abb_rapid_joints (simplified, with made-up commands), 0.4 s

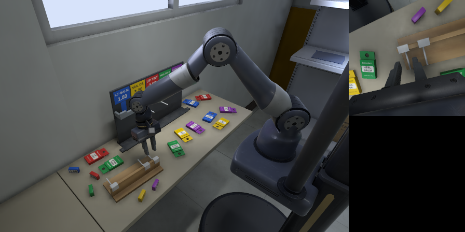R joints -38 56 69 8 64 -141, 443 340 89, -19 1 -98, 8 100 -1, 28. Torso joints 541. Base. Camera -53 747 737, 54 -60 -59, -73 -68 2
MoveAbsJ [-38.4,55.7,69.2,8.1,63.7,-141.2], v10, fine, tool0;
g_MoveTo 27.6;
Set_torso [540.6];
Set_base [0.0,0.0,0.0];

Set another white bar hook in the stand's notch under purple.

MoveAbsJ [-38.5,56.8,69.5,8.2,62.2,-141.3], v30, fine, tool0;
Set_base [0.1,0.0,0.0];
